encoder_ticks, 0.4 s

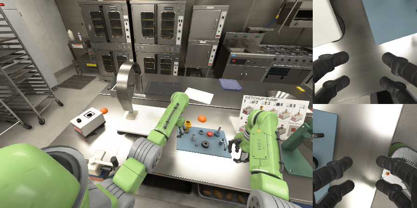R joints -2 15 76 16 130 134 -78, 598 -174 186, 0 0 -100, -86 -50 0, 30, tips 18 -23 147, 18 23 147, -18 23 147, -18 -23 147. L joints -4 19 62 26 50 -135 141, 613 162 164, 0 0 -100, -6 -100 0, 42, tips 18 29 147, 18 -28 146, -18 -28 146, -18 28 146. Torso joints 820. Base. Head 27 38. Camera 114 40 789, 70 35 -62, 45 -89 0
2020,2216,2908,2225,3528,3577,1165,30,18,-23,147,18,23,147,-18,23,147,-18,-23,147,2003,2263,2751,2343,2622,507,3653,42,18,29,147,18,-28,146,-18,-28,146,-18,28,146,820,0,0,2048,2352,2484

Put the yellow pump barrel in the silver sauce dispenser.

2020,2210,2915,2227,3527,3580,1163,30,18,-23,147,18,23,147,-18,23,147,-18,-23,147,2002,2258,2757,2344,2624,504,3655,42,18,29,146,18,-29,146,-18,-29,146,-18,29,146,820,75,15,2049,2352,2484
